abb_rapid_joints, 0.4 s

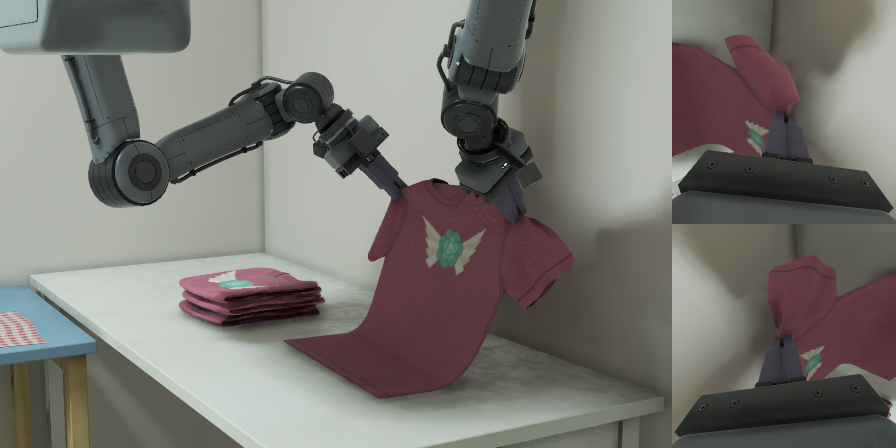R joints 90 48 -123 112 -16 -30 38, 547 -147 240, 61 33 -72, -77 0 -64, 4. L joints 7 -7 13 108 -65 -67 -42, 545 150 238, 61 -34 -72, 76 0 64, 4. Torso joints 549. Base. Camera -374 -1299 437, 48 86 -15, 87 -49 0
T_ROB_R: MoveAbsJ [90.1,48.1,-122.8,112.3,-16.3,-30.5,37.5], vmax, fine, tool0;
T_ROB_R: g_MoveTo 4.0;
T_ROB_L: MoveAbsJ [7.3,-6.8,12.8,108.2,-65.2,-67.3,-42.2], vmax, fine, tool0;
T_ROB_L: g_MoveTo 4.0;
Set_torso [548.5];
Set_base [0.0,0.0,0.0];

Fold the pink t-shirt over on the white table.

T_ROB_R: MoveAbsJ [93.1,53.1,-123.3,118.6,-10.0,-35.6,29.9], vmax, fine, tool0;
T_ROB_R: g_MoveTo 4.4;
T_ROB_L: MoveAbsJ [5.2,-6.5,10.6,116.3,-60.8,-64.7,-45.1], vmax, fine, tool0;
T_ROB_L: g_MoveTo 4.4;
Set_base [0.0,0.2,0.0];
